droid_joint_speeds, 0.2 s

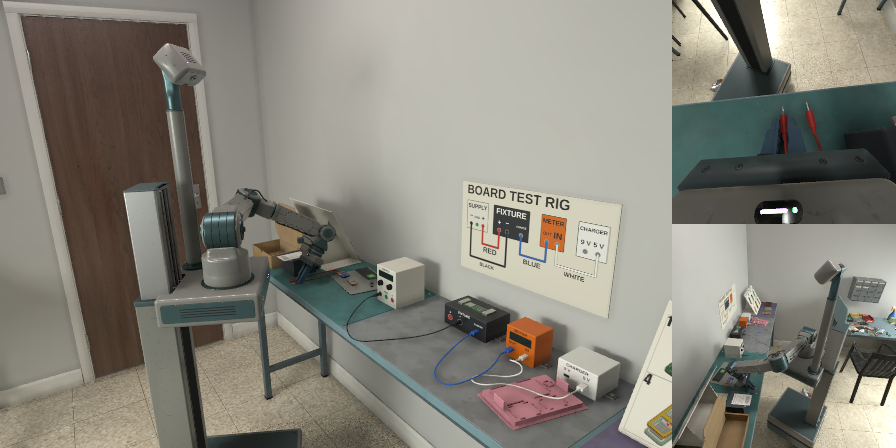R joints -92 86 -62 89 -107 -97 161, 271 387 19, -54 -26 -80, -44 90 1, 10. Torso joints 601. Base. Camera 332 -1324 701, 6 97 -26, 100 -7 -4

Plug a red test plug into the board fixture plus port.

[-0.05, -0.13, -0.11, 0.13, -0.22, -0.01, -0.31, 1.00, 0.000, 0.000, 0.000, 0.00]
